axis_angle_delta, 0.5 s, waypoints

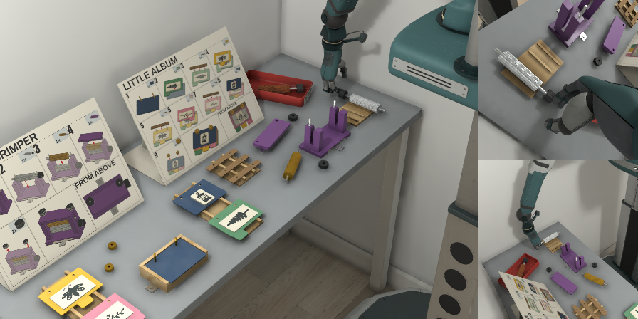R 557 -223 51, 4 -60 -80, -5 80 -60, 34, tips 15 22 124, 24 71 125, 6 72 125. Base. Camera -638 1428 1280, 56 -56 -61, -72 -70 -1

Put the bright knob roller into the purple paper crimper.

position: -3.5 -0.2 0.0; rotation: 0.33 0.94 -0.11 0.1; thumb: 0.0 0.0 0.0; index: 0.0 0.0 0.0
base: 0.0 0.0 0.0
